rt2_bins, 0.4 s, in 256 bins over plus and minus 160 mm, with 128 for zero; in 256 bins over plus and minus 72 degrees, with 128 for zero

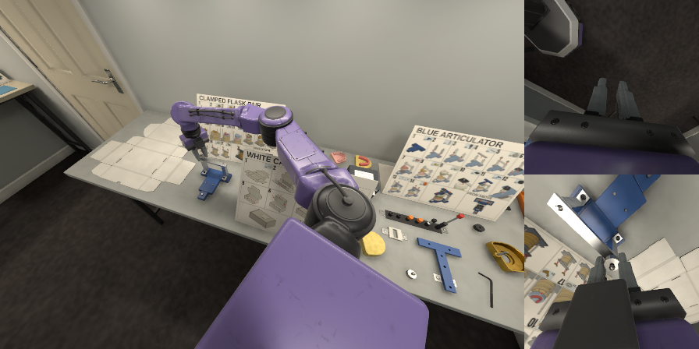R 634 -329 121, 0 0 -100, 21 98 0, 25. L 400 399 212, 0 0 -100, 69 72 0, 20. Base. Head -53 52. Camera 96 -60 674, 37 -49 -79, -80 -60 0

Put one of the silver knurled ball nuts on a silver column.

0 128 128 127 128 128 128 255 128 128 128 128 128 128 200 128 128 128 128 128
